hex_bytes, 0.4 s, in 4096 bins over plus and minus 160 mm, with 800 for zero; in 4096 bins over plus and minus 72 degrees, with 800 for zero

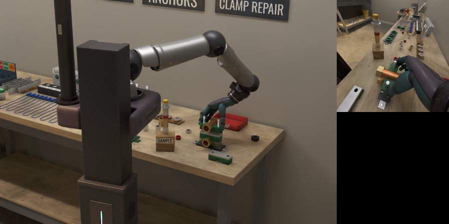R 187 870 2052, -25 88 -40, -85 0 53, 86, tips 14 -1 126, 21 100 125, 4 100 125, -12 94 121, -28 95 107. Base. Camera 969, 0 37 93, 100 0 0

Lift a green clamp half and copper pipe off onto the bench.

8D27FD67380080080041D800800800800800800800800800800800800800800800800800800
